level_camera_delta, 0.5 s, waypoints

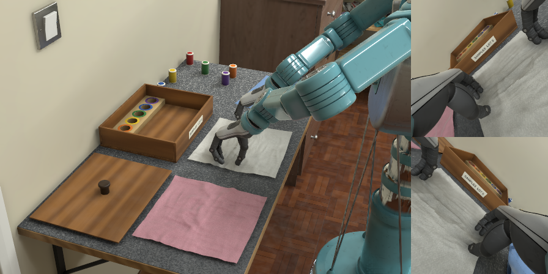R 146 830 1402, 1 100 0, -93 1 36, 32, tips 15 22 125, 22 71 126, 4 68 125. L 76 830 1221, 0 100 0, 93 0 -36, 30, tips 15 -25 124, 21 -73 126, 4 -66 125. Base. Camera 845, 1 53 85, 100 -1 0

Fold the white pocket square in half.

R502504500500500499483t500509499i500492499m500491500 L503504498499500499484t500493500i500510499m500510500 B500500500
